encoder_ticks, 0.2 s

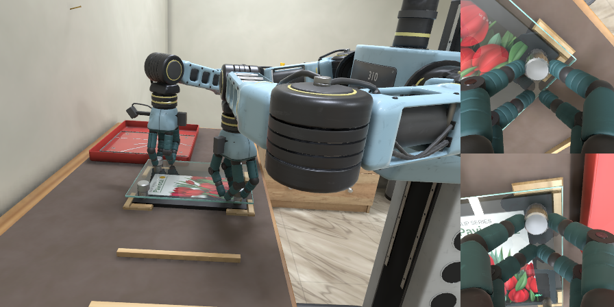R joints 75 19 -67 74 70 -102 146, 547 -92 814, 0 0 -100, -11 -99 0, 18, tips 18 -18 130, 19 16 131, -19 5 127, -19 -7 127. L joints 88 32 -89 116 -92 91 -148, 380 61 813, -1 0 -100, -62 79 1, 20, tips 19 18 131, 19 -18 131, -19 -10 129, -19 10 129. Torso joints 554. Base. Camera 410 653 1118, -3 -94 -35, -100 1 7
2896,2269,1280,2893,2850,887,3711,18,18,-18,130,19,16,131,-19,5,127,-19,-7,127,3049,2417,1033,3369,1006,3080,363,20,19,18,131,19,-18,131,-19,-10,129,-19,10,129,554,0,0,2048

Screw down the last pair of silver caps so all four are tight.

2892,2257,1290,2884,2839,881,3839,6,18,-19,130,19,17,131,-19,7,127,-19,-9,127,3048,2412,1030,3362,999,3073,231,19,19,19,131,19,-19,131,-19,-9,128,-19,10,128,555,0,0,2048
